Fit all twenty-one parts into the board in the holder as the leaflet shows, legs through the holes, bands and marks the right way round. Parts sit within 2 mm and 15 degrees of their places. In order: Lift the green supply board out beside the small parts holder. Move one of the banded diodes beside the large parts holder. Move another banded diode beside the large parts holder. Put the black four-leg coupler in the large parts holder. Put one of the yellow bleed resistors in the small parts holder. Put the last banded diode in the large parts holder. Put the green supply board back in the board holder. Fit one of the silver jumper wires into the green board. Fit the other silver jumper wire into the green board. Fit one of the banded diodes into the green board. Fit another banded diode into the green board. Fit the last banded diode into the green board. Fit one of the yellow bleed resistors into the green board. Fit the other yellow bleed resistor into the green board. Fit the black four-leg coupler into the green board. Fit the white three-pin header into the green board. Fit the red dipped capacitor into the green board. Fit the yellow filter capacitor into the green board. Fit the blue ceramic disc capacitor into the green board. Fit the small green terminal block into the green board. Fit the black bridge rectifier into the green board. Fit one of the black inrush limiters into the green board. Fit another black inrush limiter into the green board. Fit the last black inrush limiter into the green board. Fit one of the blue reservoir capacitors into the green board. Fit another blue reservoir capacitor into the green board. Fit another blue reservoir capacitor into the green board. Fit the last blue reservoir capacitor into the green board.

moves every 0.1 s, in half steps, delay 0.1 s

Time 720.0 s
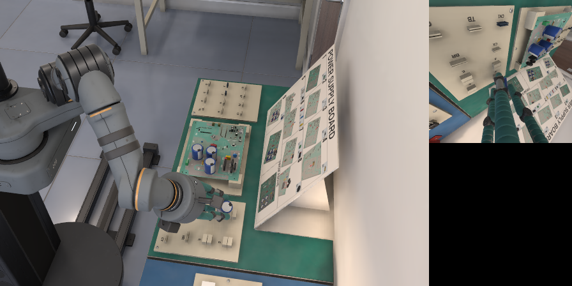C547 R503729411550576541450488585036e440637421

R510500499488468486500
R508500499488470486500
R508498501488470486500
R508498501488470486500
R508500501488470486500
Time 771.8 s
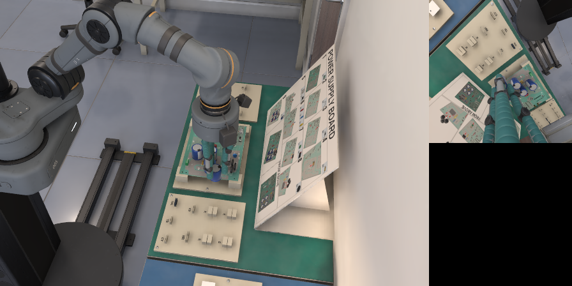C547 R500715430500600500401500511029e448630454

R486500518500536500500
R486498518500536500500
R487498520500536500500
R489500520500536502500
R488500518500534502500
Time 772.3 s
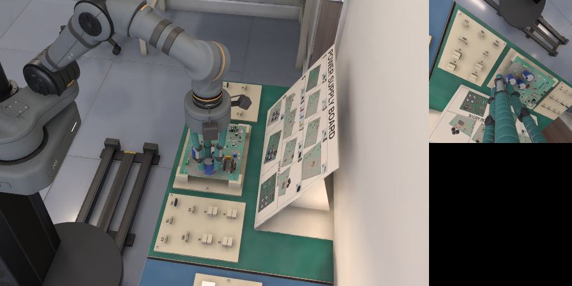C547 R496715435500600500410500544029e444629458

R488500518500534500500
R487500520500536500500
R486500518500536500500
R488500516500536500500
R488500518500536500500e486502514
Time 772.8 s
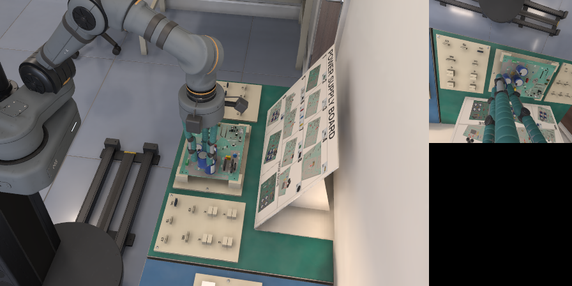C547 R493715440500600500431500572029e440628462

R488500518500536500500e486504514
R488500518500534500500
R490502516500534500500
R490502516500536500500
R492502513500536500500
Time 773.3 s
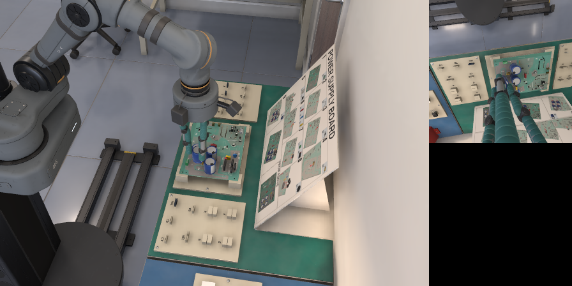C547 R489716445500600500459500591029e436628465

R493504511500532500500
R493506509500530502500
R495506507500528500500
R497506505500522500500
R496504503500512500500
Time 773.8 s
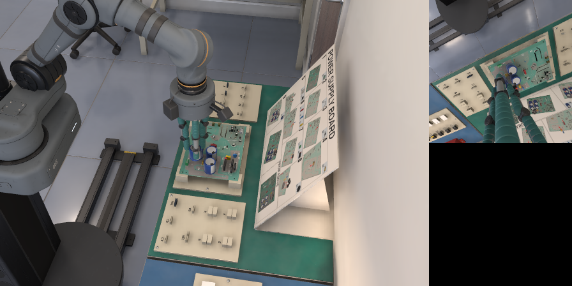C547 R488717447500600500488500599029e434627467

R500502502500504500500
hold
R500500500
R500502500
R500512500500504500500
R500522500500508500500
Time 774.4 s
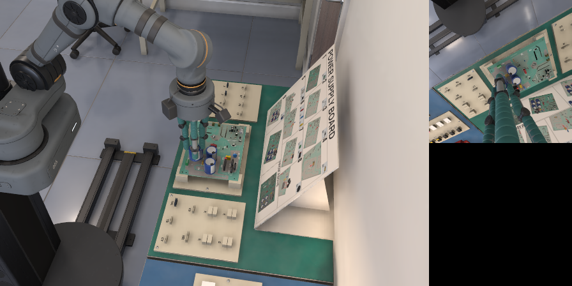C547 R487718448500600500491500600029e434627467

R500530500
R500530500
R498526500
R500518500
hold
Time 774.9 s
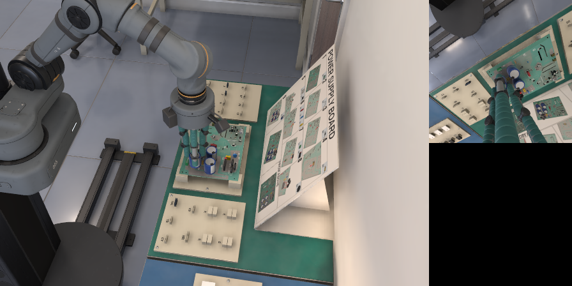C547 R487725448500600500495500600029e435630466

hold
hold
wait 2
R498502500
R496504503
R498506502
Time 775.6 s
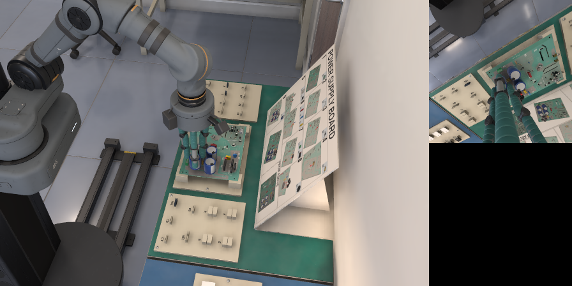C547 R487726448500600500495500600029e435630466

R500506500
hold
hold
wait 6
R500502500498502500500
hold
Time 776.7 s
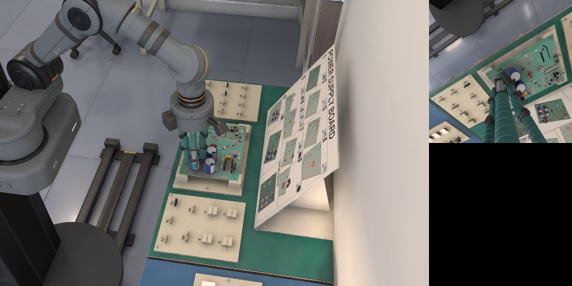C547 R487727448500600500495500600029e436631466

R500502500
R500502500
hold
R500502500
R500504500
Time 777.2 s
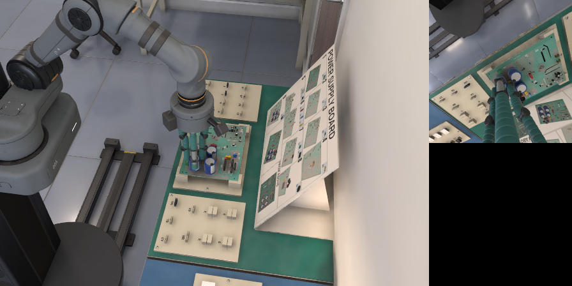C547 R487728448500600499496501600029e436631466

R500504500
R500502500
R500502500
hold
hold
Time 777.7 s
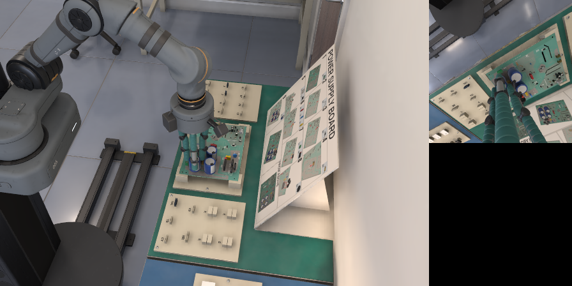C547 R487729448500600499496501600029e436631466

hold
R500500500500500500510
R500500500500500500506
hold
hold
hold
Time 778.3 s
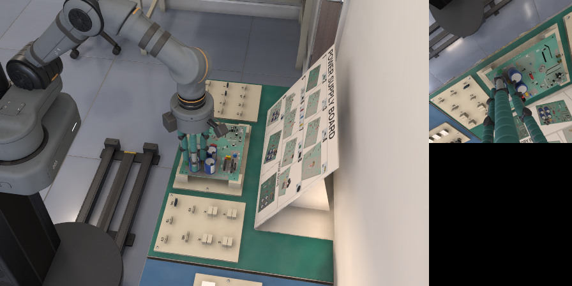C547 R487729448500600499496501600035e436631466

hold
R500496500
R500494500
R500492500
R500490500
R500484500500498500500
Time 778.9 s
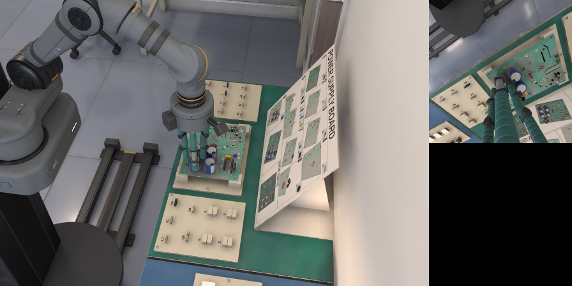C547 R487727448500600499496501600035e436631466

R500480500500494500500
R500476500500488500500
R500472500500482500540
R502468502500476502540
R502466502500472502540
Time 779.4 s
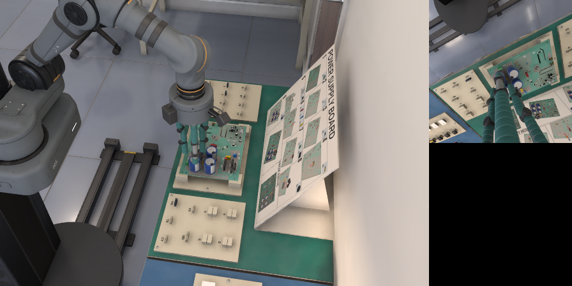C547 R487721448500600499484501599038e434628467

R505470503500468500540
R505472503500464500540e494496503
R506474503500464500540
R506478503500466502540
R506480503500464502540
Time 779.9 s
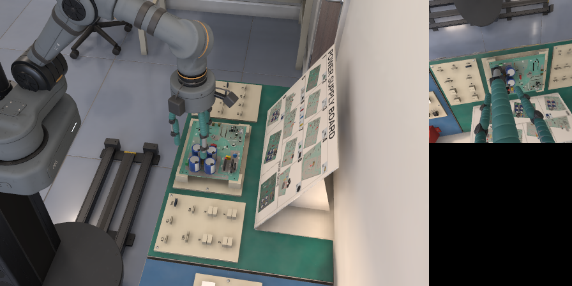C547 R488712449500600499454501589080e433626468

R506484503500464500540
R507486505500466500535
R507486505500466500500
R507490505502464500500
R506490503500464500500
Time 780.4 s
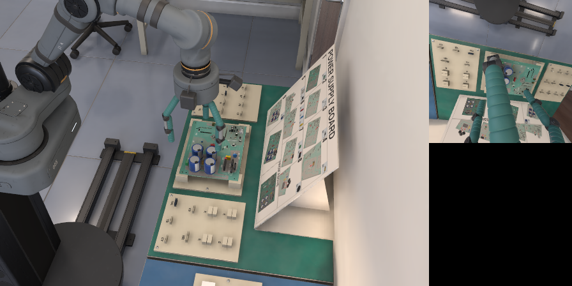C547 R490708450500600499426501568124e434624468

R507492505500466500500
R509494505500466500500
R509494505500466502500
R509496505500464502500
R507498505500464500500
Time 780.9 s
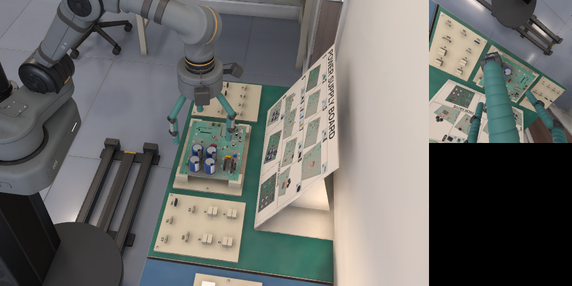C547 R492706452500600499408500539128e436624468

R507498505500466500500
R507498505500466500500
R508500503500464500500
R509500505500464500500
R507500505500466500500
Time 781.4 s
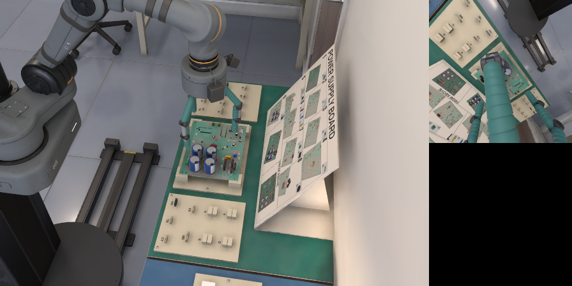C547 R494706453500600499400500505128e438623468

R507500505500466500500
R509500505502466500500e504510501
R509500505502466500500e508506499
R507500505500464500500e506504501
R508502503498464500500
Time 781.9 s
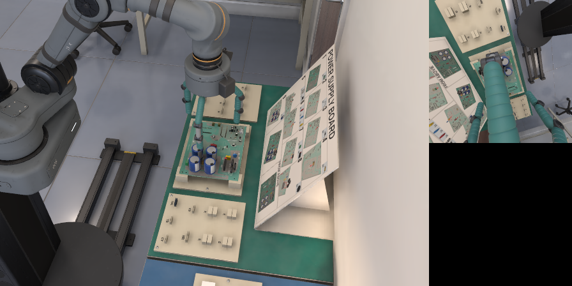C547 R496706454500600500404500472128e439624468

R509500505500466500500
R509500505500466500500
R509500505500464500500
R507500505500464500500
R507498505500466500500
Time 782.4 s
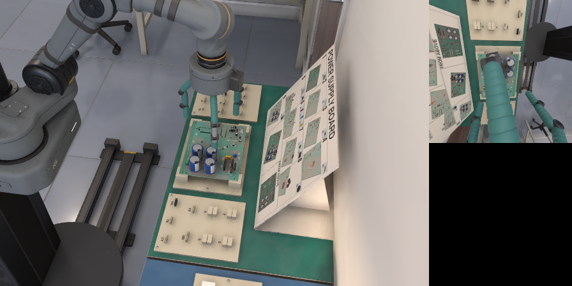C547 R499706456500600499420500441128e441625469

R509500505500466500500
R509500505500466500500
R509500505500464500500
R507500505500464500500
R507500505500466500500
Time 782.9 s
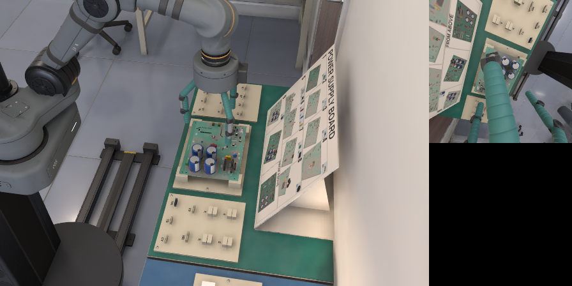C547 R501706457500600499445499417128e443625469

R509500505500466500500
R508500503500464500500
R506500503500468500500
R503500504500480500500
hold
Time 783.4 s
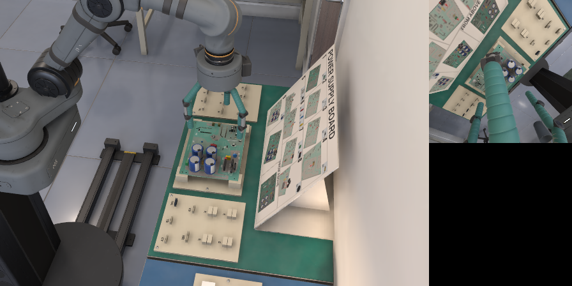C547 R503706458500600499473499404128e445624469

hold
R504500499500486500500
R506500503500470500500
R507500505500466502500
R507500505500466502500
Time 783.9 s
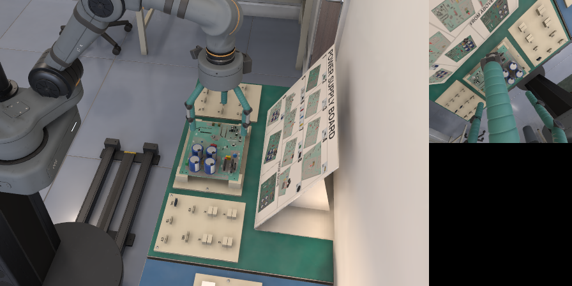C547 R504706459500600499489499401128e445624469

R506500503500464500500
R505500503502466500500
R505500503502468500500
R504500501500470500500
R504500501500474500500
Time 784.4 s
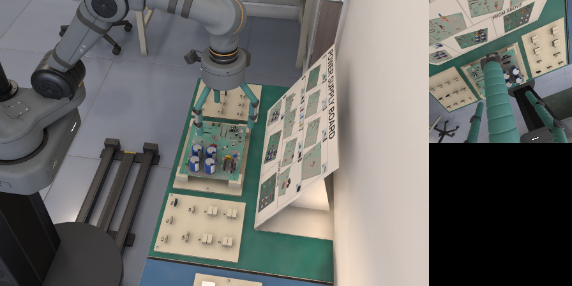C547 R505706460500600500522500402128e447624468

R502500502500478500500
R502500502500480500500
R502500500500482500500
R500502500500486500500
R500506500500490500500
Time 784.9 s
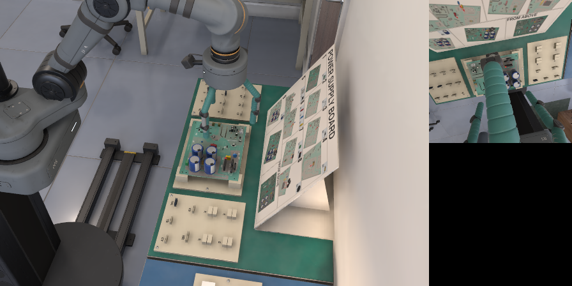C547 R506706460500600500541500409128e448624468

R500510502
R500514500
R500510500
hold
hold
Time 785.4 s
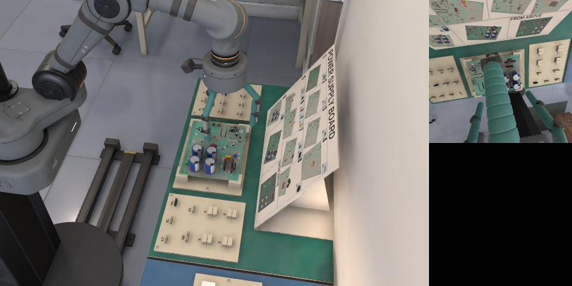C547 R506708460500600500544500410128e448624468

hold
hold
hold
hold
hold
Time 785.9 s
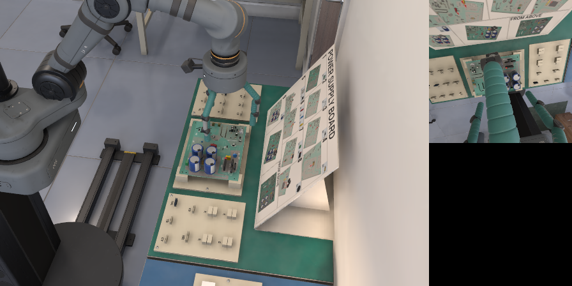C547 R506708460500600500544500410128e448624468

hold
hold
hold
hold
hold
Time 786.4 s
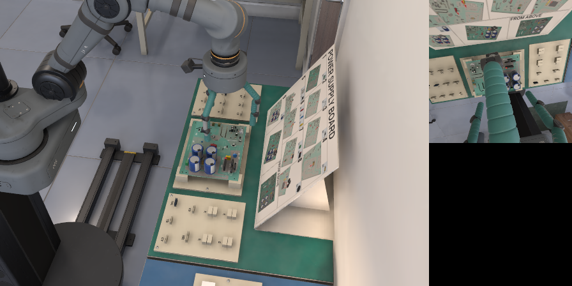C547 R506708460500600500544500410128e448624468

done
